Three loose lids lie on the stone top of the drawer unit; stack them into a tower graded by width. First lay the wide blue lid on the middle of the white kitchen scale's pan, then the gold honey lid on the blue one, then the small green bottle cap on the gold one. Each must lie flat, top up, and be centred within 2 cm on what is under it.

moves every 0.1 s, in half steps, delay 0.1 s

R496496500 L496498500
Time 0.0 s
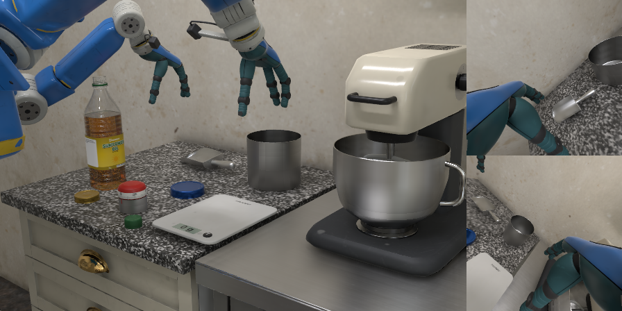C516 R513555529500600500563500577096t515488623i521606624m504606625e475481434 L459565620500600500437500423096t515512623i521394624m504394625e372562602

R490504508500498500500
R479514521500494500500
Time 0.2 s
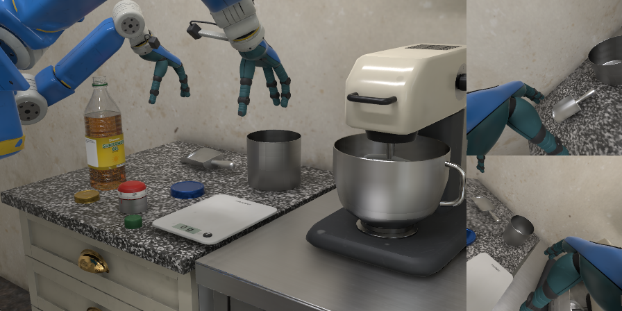C516 R513555530500600500563500577096t515488623i521606624m504606625e475481434 L458565620500600500437500423096t515512623i521394624m504394625e372562602

R465528539500488500500 L498496499
R450542556500482500500
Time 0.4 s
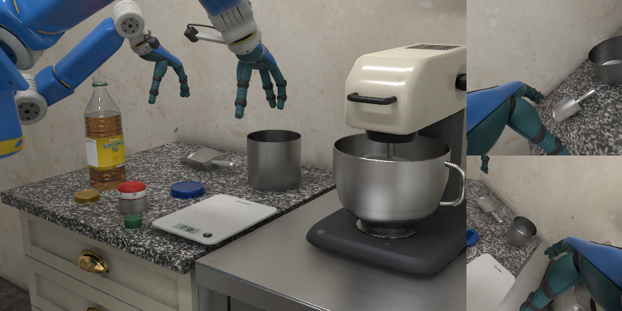C516 R511557532500600500561500579096t515488623i521606624m504606625e476483435 L458565620500600500437500423096t515512623i521394624m504394625e372562602

R441550567500476500500
R437552570500472500500
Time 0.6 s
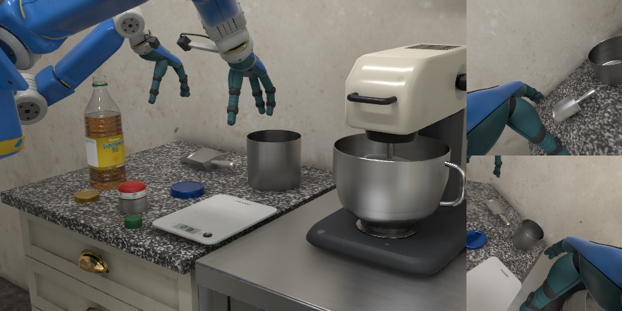C516 R504563540500600500554500584096t515488623i521606624m504606625e483493439 L458565620500600500437500423096t515512623i521394624m504394625e372562602

R435554574501468498500
R434554573501464498500
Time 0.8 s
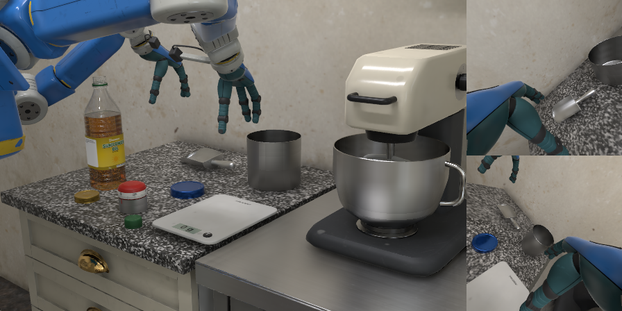C516 R500568546500600500547500588096t515488623i521606624m504606625e486497441 L459565620500600500437500423096t515512623i521394624m504394625e372562602

R436554572500462500500
R436554572500462500500
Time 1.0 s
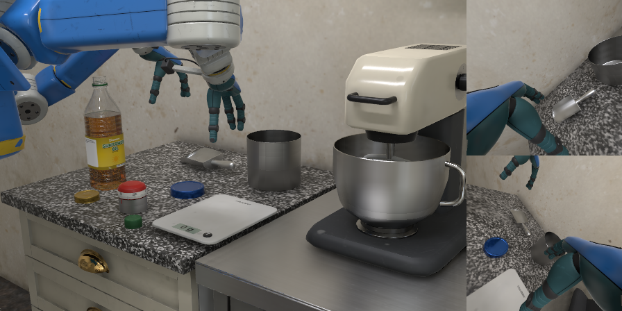C516 R493574553500600500535500594096t515488623i521606624m504606625e490507447 L459565620500600500437500423096t515512623i521394624m504394625e372562602

R434554573500464500500
R437556570501466498500e517566574
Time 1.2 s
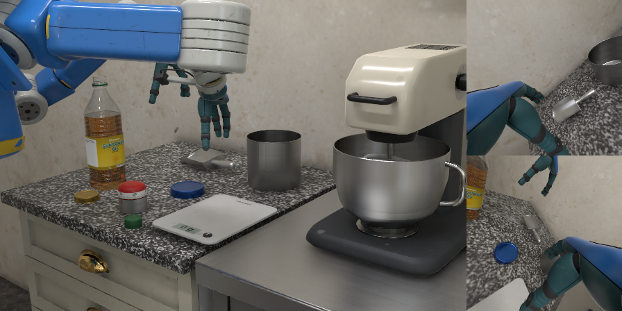C516 R487580561500600499522501598096t515488623i521606624m504606625e493516454 L459565620500600500437500423096t515512623i521394624m504394625e372562602

R438560568502466501500e510564575
R441564566502468501500
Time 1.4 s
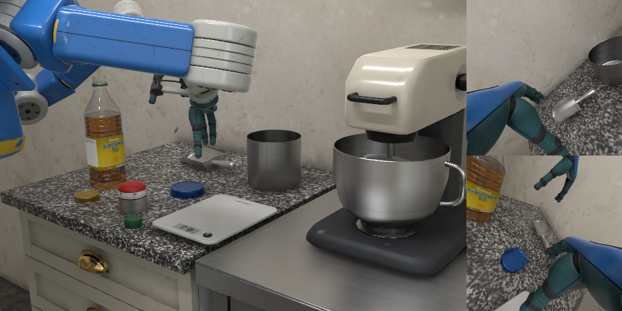C516 R481586568500600499510500599096t515488623i521606624m504606625e495523461 L459565620500600500437500423096t515512623i521394624m504394625e372562602

R448568556500474500500
R457570546501480498500
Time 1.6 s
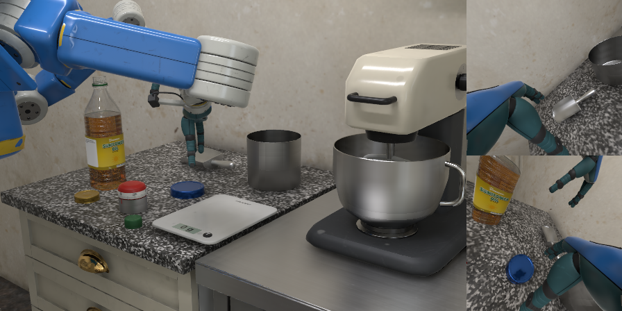C516 R474595576500600499497501600096t515488623i521606624m504606625e495533472 L459565620500600500437500423096t515512623i521394624m504394625e372562602

R471562529501486498500
R483550514
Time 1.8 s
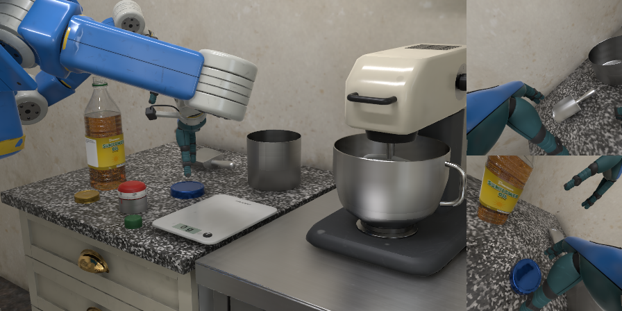C516 R471600579500600499492501600096t515488623i521606624m504606625e495536475 L459565620500600500437500423096t515512623i521394624m504394625e372562602

R494530504502498501500
R496512500
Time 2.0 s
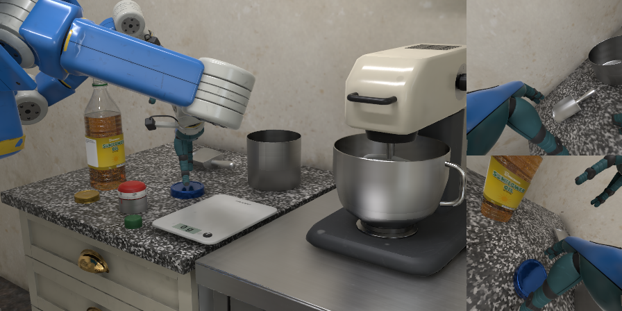C516 R470605580500600499491501600096t515488623i521606624m504606625e494540477 L459565620500600500437500423096t515512623i521394624m504394625e372562602

hold
hold
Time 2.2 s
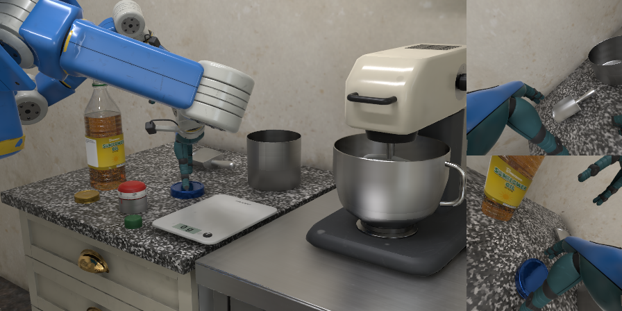C516 R470606580500600500490500600096t515488623i521606624m504606625e493541477 L459565620500600500437500423096t515512623i521394624m504394625e372562602

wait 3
R496494498
hold
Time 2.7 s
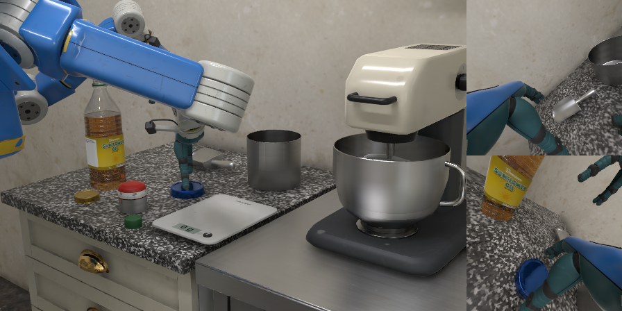C516 R470606580500600500491500600096t515488623i521606624m504606625e493541477 L459565620500600500437500423096t515512623i521394624m504394625e372562602

hold
hold
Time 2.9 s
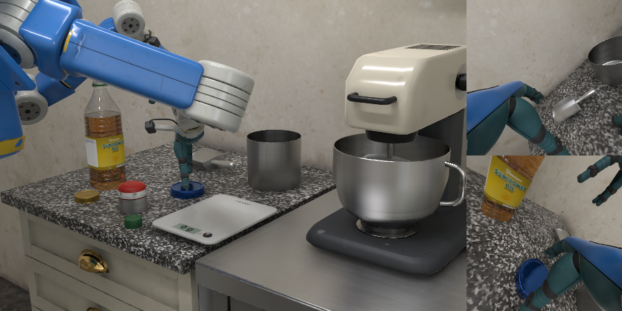C516 R470606580500600500491500600096t515488623i521606624m504606625e493541477 L459565620500600500437500423096t515512623i521394624m504394625e372562602

R497514501t500501500i500499500
R496530500t500506501i500496501m500498500
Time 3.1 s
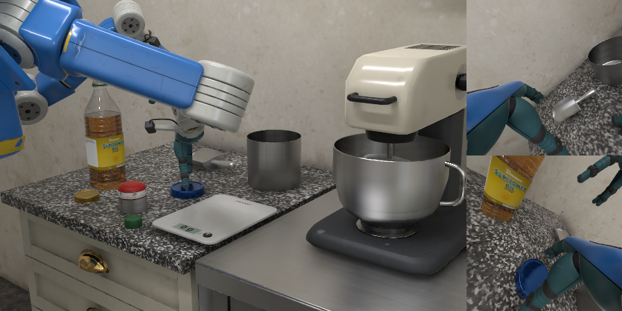C516 R470606580500600500491500600096t515488623i521606624m504606625e493541477 L459565620500600500437500423096t515512623i521394624m504394625e372562602

R496538498t500501500i500498501m500499500
R497530501i500501500m500498500
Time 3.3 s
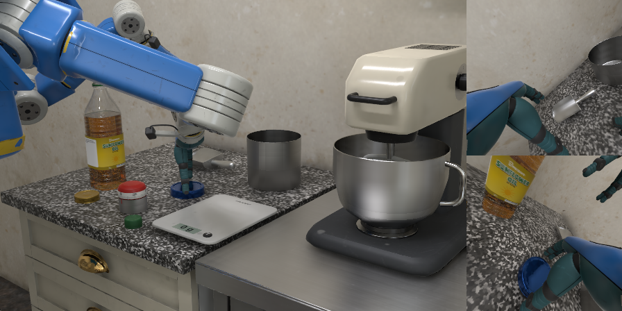C516 R470610580500600500491500600096t515491624i521603625m504605625e493542477 L459565620500600500437500423096t515512623i521394624m504394625e372562602

R497516501i500501500m500499500
Rt500499500
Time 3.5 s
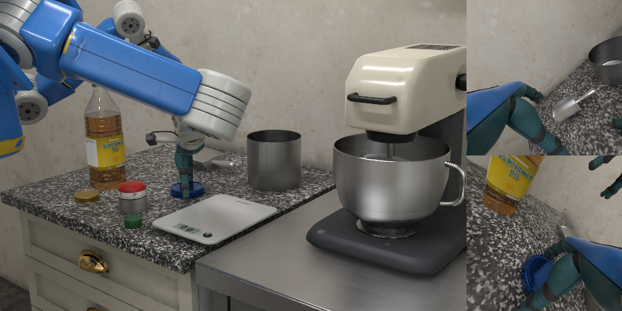C516 R470613580500600500491500600096t515490623i521604625m504605625e492545478 L459565620500600500437500423096t515512623i521394624m504394625e372562602

R496498498
hold
hold
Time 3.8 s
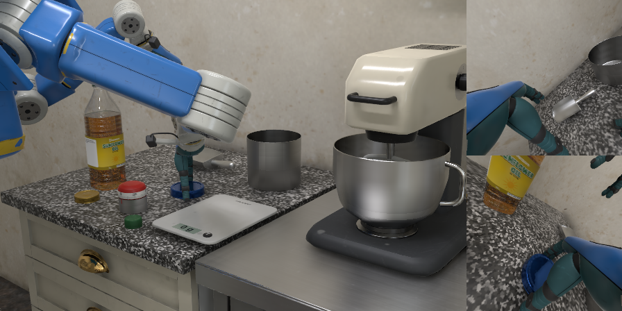C516 R470613580500600500491500600096t515489623i521604625m504605625e492545478 L458565620500600500437500423096t515512623i521394624m504394625e372562602

Rt500508501i500495501m500495500
hold
Ri500495500m500495500
Rt500505500i500496499m500494500
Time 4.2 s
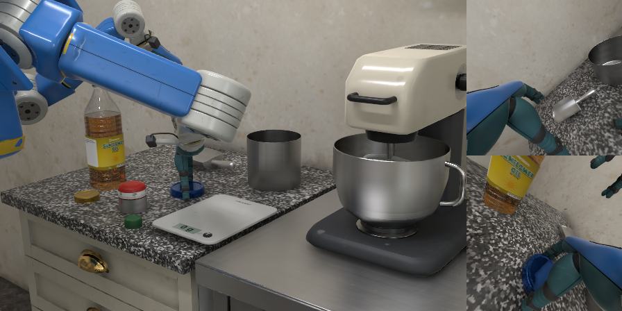C516 R470613580500600500491500600090t515495624i521600626m504602625e492545478 L459565620500600500437500423096t515512623i521394624m504394625e372562602

Rt500504500m500494500
Rt500505500i500495500m500494500
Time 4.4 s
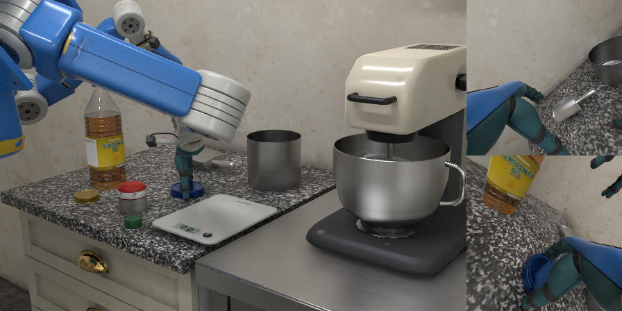C516 R470613580500600500491500600085t515498624i521597626m504600625e492545478 L458565620500600500437500423096t515512623i521394624m504394625e372562602

Rt499500500i500499500m500494500
Rt500501500i500498500m500499500
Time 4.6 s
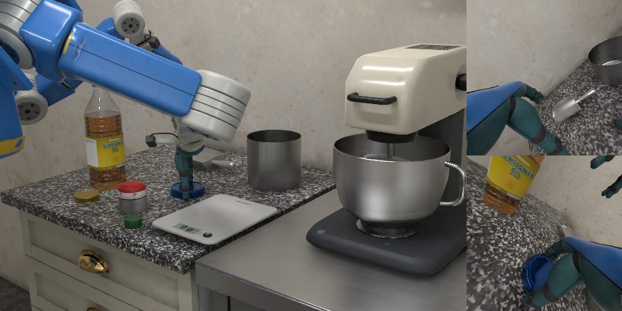C516 R470613580500600500491500600081t515500624i521596625m504597625e492545478 L458565620500600500437500423096t515512623i521394624m504394625e372562602

Rt500507501i500495501m500498501
Rt501514501i500492501m500497501
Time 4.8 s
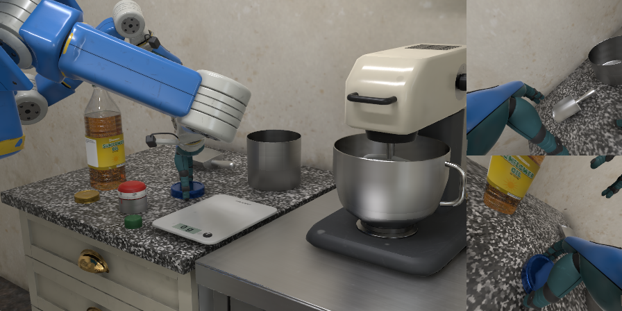C516 R470613580500600500491500600081t515499624i521595625m504595625e492545478 L459565620500600500437500423096t515512623i521394624m504394625e372562602

Rt501518500i500489501m500496500
Rt501516500m500495500
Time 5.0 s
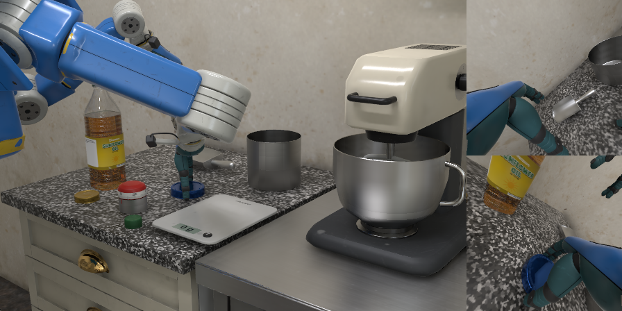C516 R470613580500600500491500600079t515500625i521594625m504595625e492545478 L458565620500600500437500423096t515512623i521394624m504394625e372562602

R498488499
R498472499i499489501
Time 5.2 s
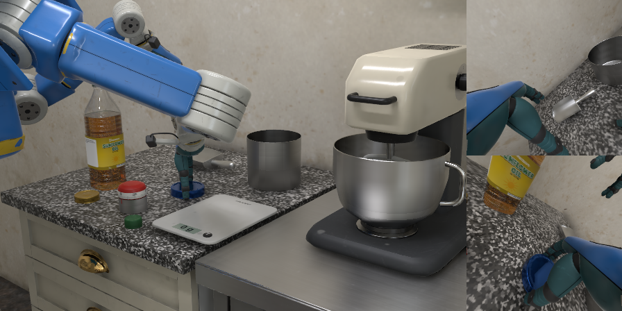C516 R470613580500600500491500600078t516501624i521594625m504595625e492545478 L458565620500600500437500423096t515512623i521394624m504394625e372562602

R505454485501494498500
R516446461501486498500
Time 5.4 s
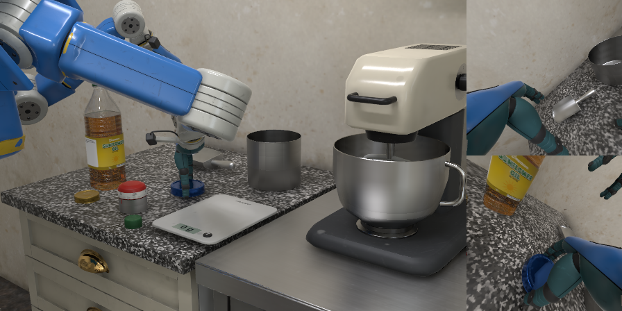C516 R470611580500600500490500600078t516501624i521594625m504595625e492544477 L459565620500600500437500423096t515512623i521394624m504394625e372562602

R527448435500478500500
R536460415499472502500
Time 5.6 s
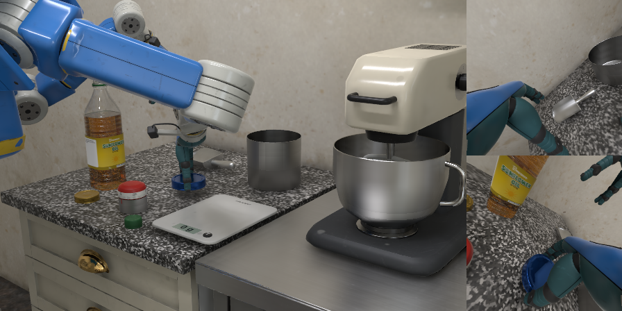C516 R472606576501600500486500599078t516501624i521594625m504595625e494539474 L459565620500600500437499423096t515512623i521394624m504394625e372562602

R541474405500466500500
R546484400498462499500
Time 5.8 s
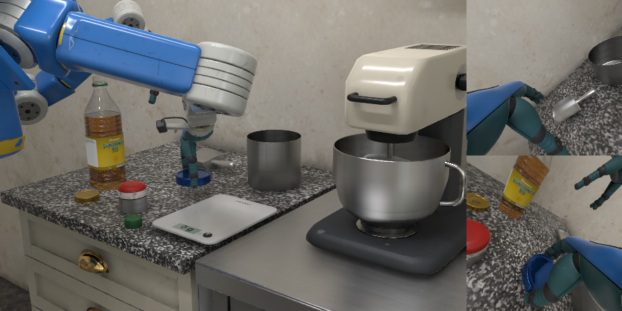C516 R476602568500600500477500597078t516501624i521594625m504595625e495531467 L458565620500600500437500423096t515512623i521394624m504394625e372562602

R546490400498462499500
R546494400499464502500
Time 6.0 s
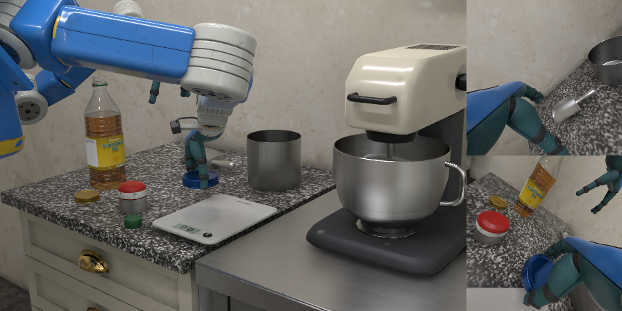C516 R480600558501600500464500593078t516501624i521594625m504595625e494524459 L459565620500600500437500423096t515512623i521394624m504394625e372562602

R542502407499468502500
R536514422500476500500
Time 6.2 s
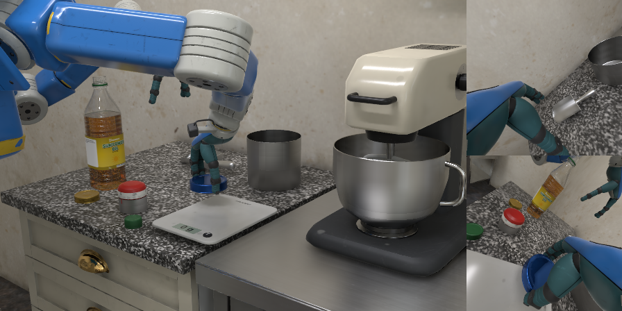C516 R485600548501600500453500588078t516501624i521594625m504595625e493520452 L459565620500600500437500423096t515512623i521394624m504394625e372562602

R524524443500484500500
R512530468
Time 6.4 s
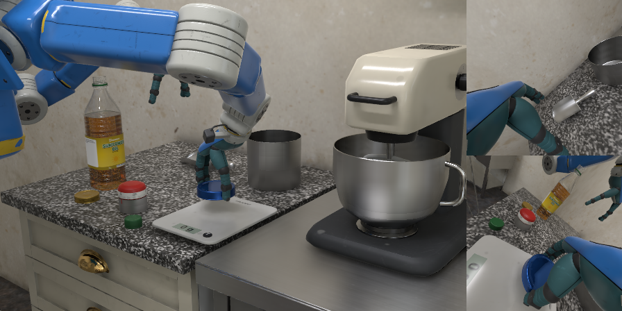C516 R490601540500600500445500583078t516501624i521594625m504595625e491519448 L458565620500600500437500423096t515512623i521394624m504394625e372562602

R503524488498496499500
R499512497
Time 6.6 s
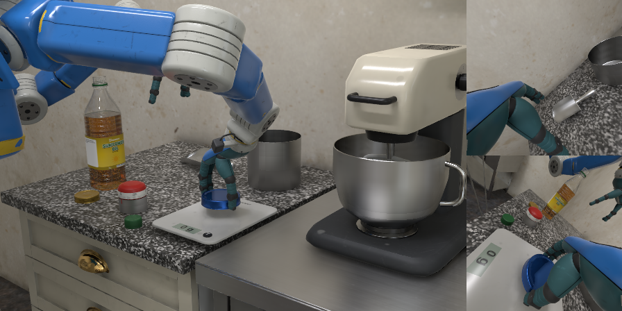C516 R491605536500600500442500582078t516501624i521594625m504595625e490520447 L459565620500600500437500423096t515512623i521394624m504394625e372562602

hold
hold
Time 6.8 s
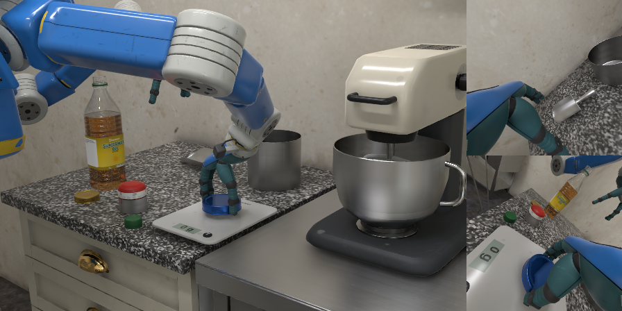C516 R492606535500600500441500581078t516501624i521594625m504595625e490521447 L459565620500600500437500423096t515512623i521394624m504394625e372562602

hold
hold
R497498501
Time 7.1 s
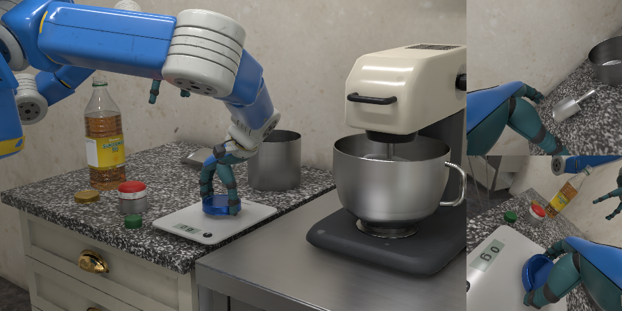C516 R492606535500600500441500581078t516501624i521594625m504595625e490521447 L458565620500600500437500423096t515512623i521394624m504394625e372562602

R497500501
R497504501t499515501
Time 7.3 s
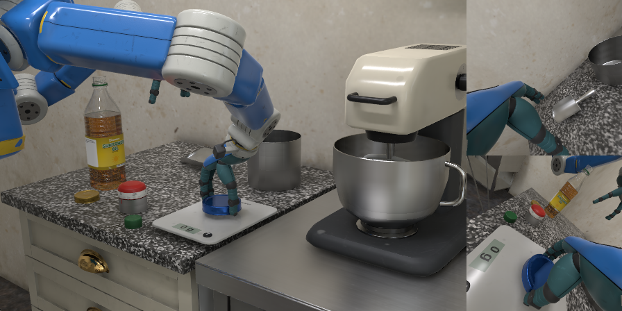C516 R492607535500600500441500581078t516501624i521594625m504595625e490521447 L459565620500600500437500423096t515512623i521394624m504394625e372562602

R496506498
R496506498
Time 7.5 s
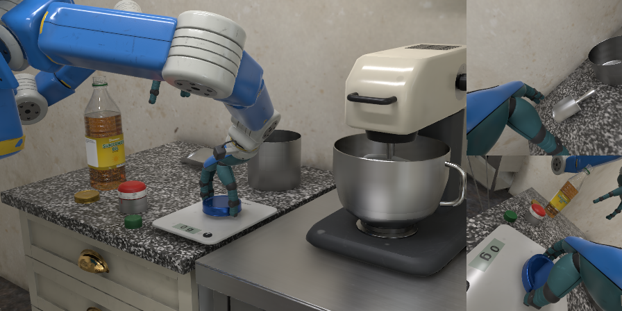C516 R492607535500600500441500581078t515501624i521594625m504595625e490521447 L459565620500600500437500423096t515512623i521394624m504394625e372562602

R496504498
R498504499
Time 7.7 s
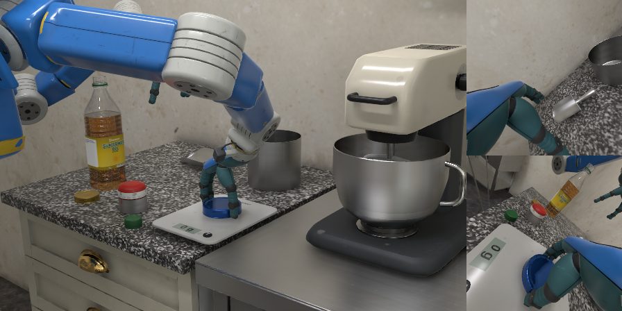C516 R492608535500600500441500581078t514501625i521594625m504595625e490522447 L459565620500600500437500423096t515512623i521394624m504394625e372562602

R498502499t502516500
R497496501
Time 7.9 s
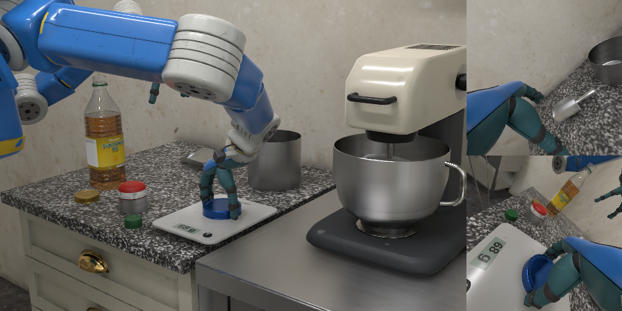C516 R492609535500600500441500581078t514501625i521594625m504595625e490522447 L459565620500600500437500423096t515512623i521394624m504394625e372562602

hold
hold
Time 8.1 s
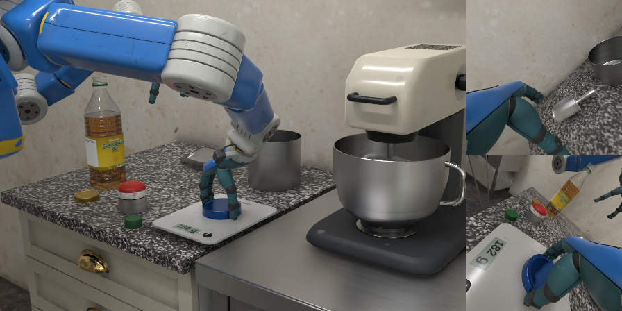C516 R492609535500600500441500581078t515501625i521594625m504595625e490522447 L458565620500600500437500423096t515512623i521394624m504394625e372562602

R498498499
hold
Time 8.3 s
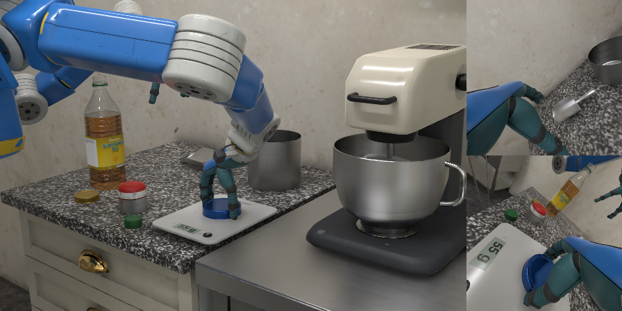C516 R492609535500600500441500581078t515501624i521594625m504595625e490522448 L459565620500600500437500423096t515512623i521394624m504394625e372562602

hold
Rt500515501i499490501
